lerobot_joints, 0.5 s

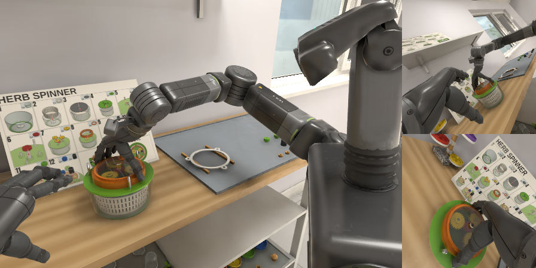R joints 123 30 -98 99 73 -82 79, 574 -95 103, 0 0 -100, 99 -15 0, 96, tips 17 -27 116, 22 119 117, 4 117 120, -12 113 119, -29 108 100. L joints 122 65 -109 98 5 48 91, 503 158 181, 15 -75 -64, -12 63 -77, 96, tips 15 12 123, 21 -106 124, 4 -106 125, -13 -107 122, -28 -104 102. Torso joints 171. Base. Camera 182 385 467, 30 -86 -40, -94 -34 2
{"right_j1.pos": 122.8, "right_j2.pos": 29.9, "right_j3.pos": -98.2, "right_j4.pos": 99.2, "right_j5.pos": 73.2, "right_j6.pos": -82.0, "right_j7.pos": 79.3, "right_grip.pos": 100, "right_thumb_x.pos": 16.6, "right_thumb_y.pos": -26.7, "right_thumb_z.pos": 116.3, "right_index_x.pos": 21.6, "right_index_y.pos": 118.8, "right_index_z.pos": 117.3, "right_middle_x.pos": 4.2, "right_middle_y.pos": 117.4, "right_middle_z.pos": 120.2, "right_ring_x.pos": -11.9, "right_ring_y.pos": 113.2, "right_ring_z.pos": 118.9, "right_little_x.pos": -28.6, "right_little_y.pos": 107.8, "right_little_z.pos": 99.8, "left_j1.pos": 121.7, "left_j2.pos": 65.5, "left_j3.pos": -109.3, "left_j4.pos": 98.5, "left_j5.pos": 5.5, "left_j6.pos": 47.7, "left_j7.pos": 91.0, "left_grip.pos": 100, "left_thumb_x.pos": 15.1, "left_thumb_y.pos": 12.0, "left_thumb_z.pos": 123.1, "left_index_x.pos": 21.1, "left_index_y.pos": -105.7, "left_index_z.pos": 124.2, "left_middle_x.pos": 4.0, "left_middle_y.pos": -106.2, "left_middle_z.pos": 125.3, "left_ring_x.pos": -12.5, "left_ring_y.pos": -106.9, "left_ring_z.pos": 121.5, "left_little_x.pos": -28.1, "left_little_y.pos": -104.4, "left_little_z.pos": 102.2, "t1.pos": 171.4, "forward.pos": 0.0, "left.pos": 0.0, "turn_left.pos": 0.0}

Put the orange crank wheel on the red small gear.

{"right_j1.pos": 123.2, "right_j2.pos": 29.8, "right_j3.pos": -97.8, "right_j4.pos": 98.8, "right_j5.pos": 73.7, "right_j6.pos": -82.3, "right_j7.pos": 78.8, "right_grip.pos": 100, "right_thumb_x.pos": 15.2, "right_thumb_y.pos": -32.9, "right_thumb_z.pos": 110.5, "right_index_x.pos": 21.7, "right_index_y.pos": 125.9, "right_index_z.pos": 111.1, "right_middle_x.pos": 4.2, "right_middle_y.pos": 126.0, "right_middle_z.pos": 112.4, "right_ring_x.pos": -12.0, "right_ring_y.pos": 124.0, "right_ring_z.pos": 110.2, "right_little_x.pos": -29.7, "right_little_y.pos": 120.6, "right_little_z.pos": 89.0, "left_j1.pos": 121.7, "left_j2.pos": 65.5, "left_j3.pos": -109.3, "left_j4.pos": 98.5, "left_j5.pos": 5.5, "left_j6.pos": 47.7, "left_j7.pos": 91.0, "left_grip.pos": 100, "left_thumb_x.pos": 15.1, "left_thumb_y.pos": 12.0, "left_thumb_z.pos": 123.1, "left_index_x.pos": 21.1, "left_index_y.pos": -105.6, "left_index_z.pos": 124.2, "left_middle_x.pos": 4.0, "left_middle_y.pos": -106.2, "left_middle_z.pos": 125.3, "left_ring_x.pos": -12.5, "left_ring_y.pos": -106.9, "left_ring_z.pos": 121.5, "left_little_x.pos": -28.1, "left_little_y.pos": -104.4, "left_little_z.pos": 102.2, "t1.pos": 171.4, "forward.pos": 0.1, "left.pos": 0.0, "turn_left.pos": 0.0}
